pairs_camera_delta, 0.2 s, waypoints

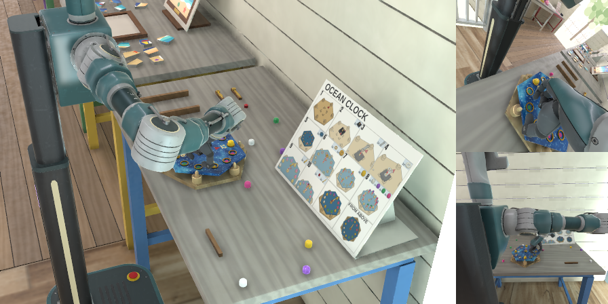R -83 32 1743, 1 83 56, -71 -39 59, 21, tips 17 22 107, 17 72 108, 6 44 70, -10 40 62, -21 39 56. Base. Camera 1049, 0 -83 -55

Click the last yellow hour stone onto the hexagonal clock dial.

position x=+40 y=+25 z=-34 rotation rx=-0.3 ry=+8.2 rz=+5.0 grip=-1 thumb thumb_x=+0 thumb_y=+0 thumb_z=-1 index index_x=+0 index_y=+0 index_z=+0 middle middle_x=+0 middle_y=+0 middle_z=+4 ring ring_x=+0 ring_y=+0 ring_z=+2 little little_x=+0 little_y=+0 little_z=+2 | base forward=+0 left=+0 turn_left=+0.0
